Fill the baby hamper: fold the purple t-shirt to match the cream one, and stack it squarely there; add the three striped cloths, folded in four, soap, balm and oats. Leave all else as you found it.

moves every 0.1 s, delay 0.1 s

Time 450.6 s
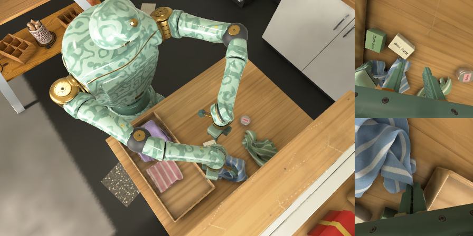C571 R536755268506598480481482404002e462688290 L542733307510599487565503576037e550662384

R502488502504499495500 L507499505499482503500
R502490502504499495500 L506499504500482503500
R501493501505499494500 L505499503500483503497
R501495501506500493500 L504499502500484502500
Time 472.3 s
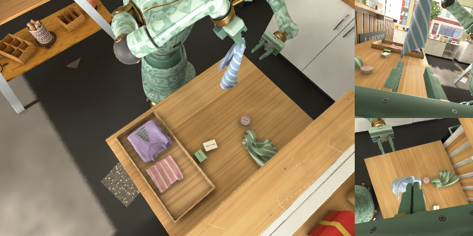C571 R552654369556583499545468417002e458642354 L590711401422500438438500578041e611701504

hold
hold
hold
hold
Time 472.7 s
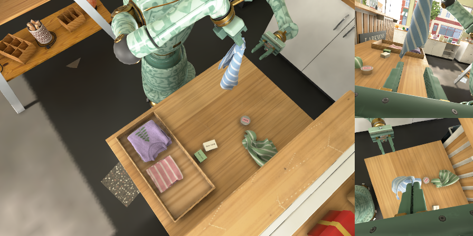C571 R552654369556583499545468417002e458642354 L590711401422500438438500578041e611701504

hold
hold
hold
hold
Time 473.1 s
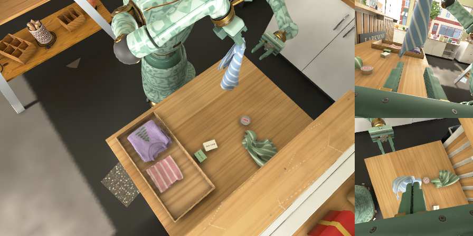C571 R552654369556583499545468417002e458642354 L590711401422500438438500578041e611701504

hold
hold
hold
hold
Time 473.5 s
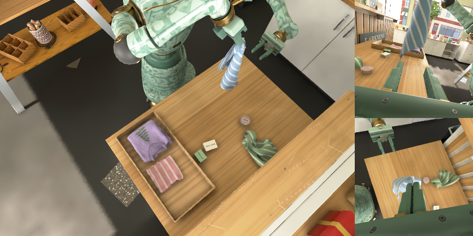C571 R552654369556583499545468417002e458642354 L590711401422500438438500578041e611701504

hold
hold
hold
hold
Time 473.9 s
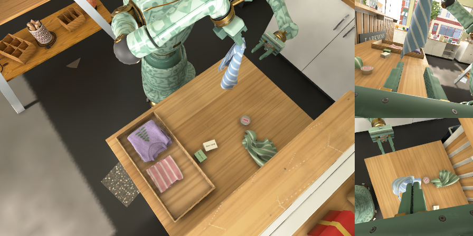C571 R552654369556583499545468417002e458642354 L590711401422500438438500578041e611701504

hold
hold
hold
hold
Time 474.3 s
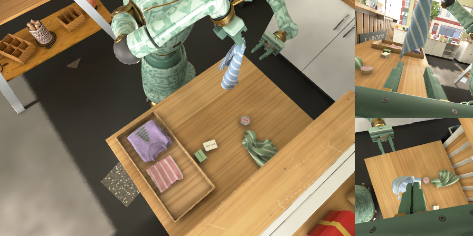C571 R552654369556583499545468417002e458642354 L590711401422500438438500578041e611701504

hold
hold
hold
hold
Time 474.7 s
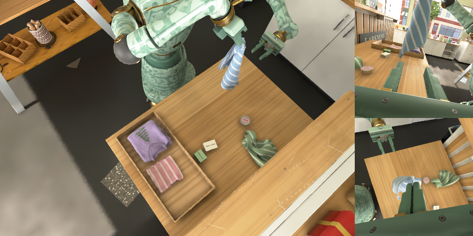C571 R552654369556583499545468417002e458642354 L590711401422500438438500578041e611701504

hold
hold
hold
hold
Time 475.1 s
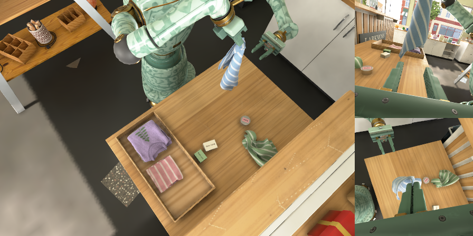C571 R552654369556583499545468417002e458642354 L590711401422500438438500578041e611701504

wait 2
R500500499500505500500 L497500499500496500500
R500501497500511500500 L493500498500493500500
R500502496500513500500 L490500498500491500500
R499503496500513500500 L489500498500491500500
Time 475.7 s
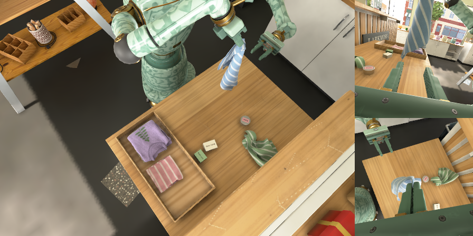C571 R552655368556583495539468413002e458641354 L588712401425500434434500575041e611701507

R500504495499513500500 L488501498500491500500
R500504495499513500500 L487501498500491500500
R500504495500513500500 L485501498500491500500
R500504494500513500500 L485500497500490500500
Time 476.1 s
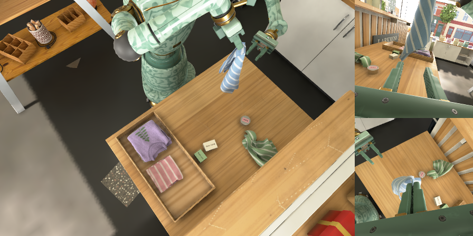C571 R552657366554583484521468408002e459639355 L583712399434500425425500566041e610701512

R500504493500515500500 L485500495499489500500
R500504493500518500500 L486501495499488500500
R501504493500520499500 L485501495500487500500
R501505493499520500500 L484501495500486499500
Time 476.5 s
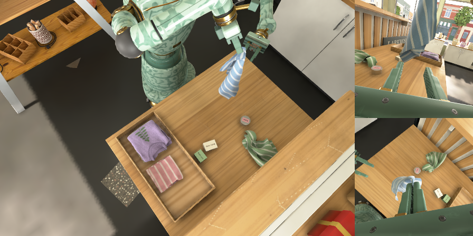C571 R553659363549583472500468405002e461637357 L577713397447500415415500553041e608702516

R500505492499519500500 L483501493500486499500
R500505492500519500500 L483501492500486500500
R500505492500519500500 L484501491500486500500
R501505492500519500500 L486501491500486500500
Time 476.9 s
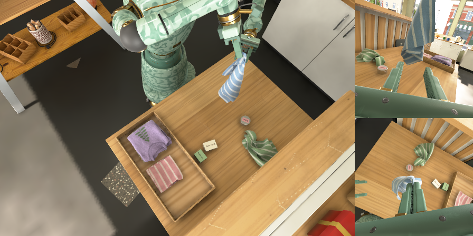C571 R553661360539583459473468409002e465634360 L570713394466500406406500534041e606708517

R501505492500519500500 L486501489499487500500
R501505492499519500500 L487501488499487500500e486533481
R501505491499520500500 L487501487500486499500e483534477
R501505492500519500500 L487501487500486499500
